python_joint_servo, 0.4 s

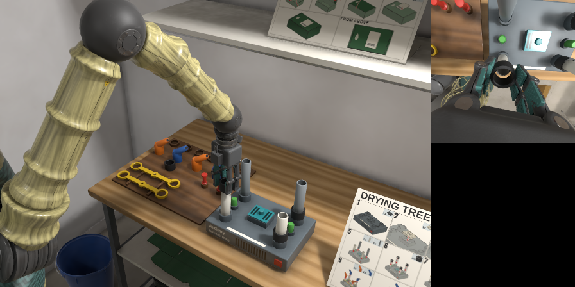R joints 158 16 -9 115 -18 -42 13, 635 -399 206, 0 -1 -100, -25 -97 1, 42. Torso joints 593. Camera -209 -933 988, 70 47 -54, 56 -83 0
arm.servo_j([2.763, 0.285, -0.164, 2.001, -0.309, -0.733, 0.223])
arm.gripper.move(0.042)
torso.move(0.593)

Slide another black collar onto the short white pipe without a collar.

arm.servo_j([2.752, 0.292, -0.164, 2.007, -0.308, -0.715, 0.221])
arm.gripper.move(0.036)
